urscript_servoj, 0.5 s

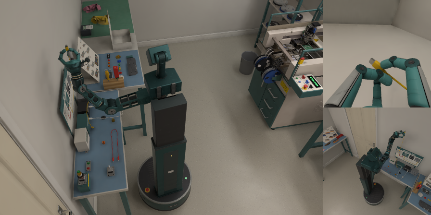R joints -88 73 80 -144 -33 -108, 256 499 1695, 84 12 53, 51 18 -84, 23, tips 0 24 112, 15 9 135, -16 9 136. Torso joints 725. Base. Camera -1117 346 2606, 63 -19 -75, -30 -95 -1
servoj([-1.5327, 1.2788, 1.4015, -2.5076, -0.5701, -1.8779])
rq_move(215)
set_thumb([0.000, 0.024, 0.112])
set_index([0.015, 0.009, 0.135])
set_middle([-0.016, 0.009, 0.136])
set_torso([0.725])
set_base([0.000, 0.000, 0.0000])

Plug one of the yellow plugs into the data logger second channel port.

servoj([-1.5331, 1.2775, 1.4060, -2.5051, -0.5678, -1.8815])
rq_move(221)
set_index([-0.015, -0.005, 0.099])
set_middle([0.016, -0.006, 0.098])
set_torso([0.754])
set_base([0.000, 0.000, 0.0003])
